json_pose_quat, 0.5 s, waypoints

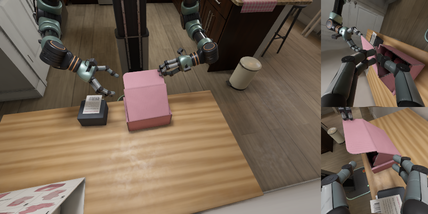R 353 -147 991, 18 76 -63, 94 -31 -11, 84, tips 0 -51 145, 12 50 147, -12 50 146. L 324 81 999, -6 -92 -39, -21 40 -89, 0, tips 0 11 145, 12 -6 145, -12 -3 145. Base. Camera 868 -95 1506, -56 19 -81, 24 97 6
{"right": {"position": [0.353, -0.147, 0.991], "rotation": [0.290, -0.744, -0.508, -0.321], "gripper": 0.084, "thumb": [0.000, -0.051, 0.145], "index": [0.012, 0.050, 0.147], "middle": [-0.012, 0.050, 0.146]}, "left": {"position": [0.324, 0.081, 0.999], "rotation": [0.084, 0.071, -0.832, 0.544], "gripper": 0.000, "thumb": [0.000, 0.011, 0.145], "index": [0.012, -0.006, 0.145], "middle": [-0.012, -0.003, 0.145]}, "base": [0.000, 0.000, 0.000]}

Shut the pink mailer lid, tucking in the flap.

{"right": {"position": [0.368, -0.137, 0.995], "rotation": [0.295, -0.617, -0.653, -0.327], "thumb": [0.000, -0.052, 0.145]}, "left": {"position": [0.322, 0.081, 0.976], "rotation": [-0.071, -0.024, -0.848, 0.525], "thumb": [0.000, -0.014, 0.131], "index": [0.012, 0.012, 0.136], "middle": [-0.012, 0.010, 0.138]}}
